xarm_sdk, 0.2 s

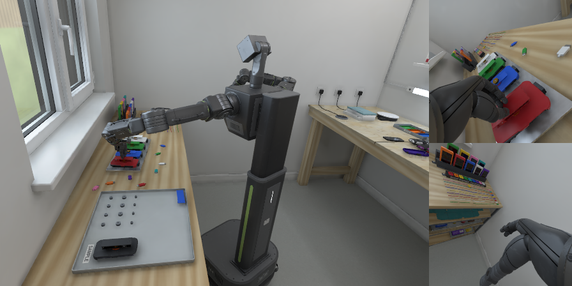R 480 -267 1083, 0 -1 -100, 100 0 0, 81, tips 13 -11 103, 20 90 104, 5 89 105, -8 34 55, -18 33 50. L 435 537 869, -1 0 -100, -78 63 1, 6, tips 12 -29 105, 20 -48 105, 6 -48 105, -9 -34 56, -18 -33 50. Base. Camera -747 980 1525, 67 -62 -42, -65 -76 8
right.set_servo_cartesian([480.2, -266.7, 1082.8, -180.0, 0.4, 90.2])
right.set_gripper_position(850)
right.move_thumb(12.7, -10.7, 103.2)
right.move_index(20.0, 89.6, 103.9)
right.move_middle(5.1, 89.1, 105.0)
right.move_ring(-8.0, 34.2, 55.2)
right.move_little(-18.0, 32.9, 50.2)
left.set_servo_cartesian([434.9, 536.9, 869.2, 179.6, -0.1, -129.2])
left.set_gripper_position(66)
left.move_thumb(12.4, -29.5, 104.8)
left.move_index(20.0, -48.2, 105.4)
left.move_middle(5.6, -48.4, 105.4)
left.move_ring(-8.5, -33.6, 55.5)
left.move_little(-18.1, -33.1, 49.6)
base.move(0.0, 0.0, 0.0)

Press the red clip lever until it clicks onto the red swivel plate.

right.set_servo_cartesian([480.6, -266.9, 1082.5, -179.9, 0.4, 90.2])
right.set_gripper_position(845)
right.move_thumb(12.7, -10.8, 103.3)
right.move_middle(5.0, 89.3, 104.9)
right.move_ring(-8.0, 34.4, 54.5)
right.move_little(-17.9, 32.9, 49.6)
left.set_servo_cartesian([434.5, 536.4, 858.0, 179.4, -0.2, -129.2])
left.set_gripper_position(64)
left.move_thumb(12.4, -30.1, 104.9)
left.move_index(20.0, -48.7, 105.3)
left.move_middle(5.7, -49.5, 105.2)
left.move_ring(-8.6, -33.7, 55.0)
left.move_little(-18.0, -33.1, 49.2)
base.move(-0.2, 0.0, 0.0)
